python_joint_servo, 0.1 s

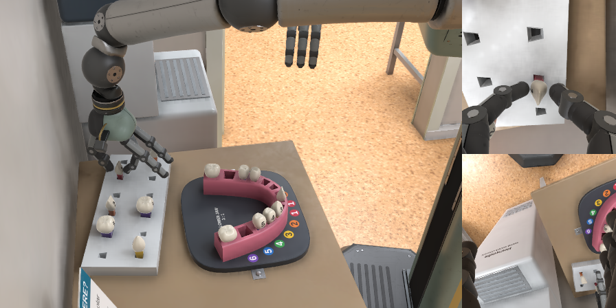R joints 118 12 -99 128 -70 19 118, 336 -2 271, 0 0 -100, 0 100 0, 126, tips 0 -75 145, 23 74 147, 0 74 147, -23 74 147. L joints 88 7 -128 40 -62 27 -51, 691 192 60, 0 0 -100, 100 -1 0, 20, tips 0 20 145, 23 -103 129, 0 -18 147, -23 -103 129. Torso joints 784. Camera 364 1017 790, 9 -77 -63, -99 -12 2
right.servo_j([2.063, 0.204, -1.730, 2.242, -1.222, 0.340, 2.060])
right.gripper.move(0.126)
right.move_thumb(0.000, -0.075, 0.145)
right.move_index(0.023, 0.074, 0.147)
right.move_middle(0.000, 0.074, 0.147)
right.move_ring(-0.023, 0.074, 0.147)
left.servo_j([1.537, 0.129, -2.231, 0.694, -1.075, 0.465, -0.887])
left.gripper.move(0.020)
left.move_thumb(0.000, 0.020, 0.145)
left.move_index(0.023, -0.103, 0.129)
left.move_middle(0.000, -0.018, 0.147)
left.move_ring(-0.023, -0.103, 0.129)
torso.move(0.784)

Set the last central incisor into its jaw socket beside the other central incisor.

left.gripper.move(0.000)
left.move_thumb(0.000, 0.014, 0.145)
left.move_middle(0.000, -0.012, 0.147)
